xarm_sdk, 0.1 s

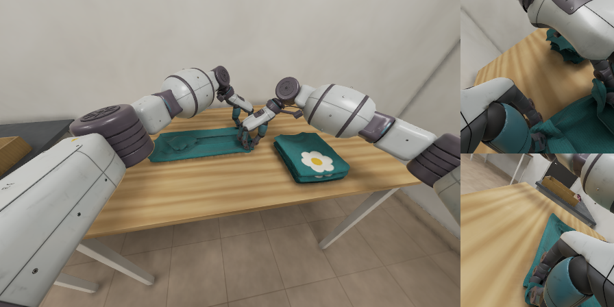R 760 -191 823, 0 8 -100, 0 100 8, 0, tips 23 52 151, 31 72 154, 6 69 153. L 913 -189 822, 0 2 -100, 0 100 2, 0, tips 25 -51 151, 32 -71 155, 6 -68 153. Base. Head -10 42. Camera 257 -14 1246, 73 -13 -67, -17 -98 0
right.set_servo_cartesian([759.7, -190.7, 822.6, 175.5, 0.1, -179.7])
right.set_gripper_position(0)
right.move_thumb(23.4, 51.6, 150.6)
right.move_index(30.5, 72.0, 154.4)
right.move_middle(6.3, 69.5, 153.0)
left.set_servo_cartesian([912.8, -189.3, 821.8, 178.9, 0.2, -180.0])
left.set_gripper_position(0)
left.move_thumb(24.9, -51.1, 151.0)
left.move_index(32.0, -71.1, 154.5)
left.move_middle(6.2, -67.9, 152.6)
base.move(0.0, 0.0, 0.0)
head.move(-10.0, 42.0)

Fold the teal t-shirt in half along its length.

right.set_servo_cartesian([759.9, -190.7, 821.3, 175.6, 0.0, -179.7])
right.move_thumb(25.4, 76.5, 139.4)
right.move_index(28.7, 49.9, 145.3)
right.move_middle(6.8, 60.6, 149.0)
left.set_servo_cartesian([913.0, -189.2, 820.4, 178.9, 0.2, -180.0])
left.move_thumb(25.9, -77.3, 139.0)
left.move_index(29.5, -49.6, 145.3)
left.move_middle(6.4, -61.5, 149.5)
base.move(-0.1, 0.0, 0.0)
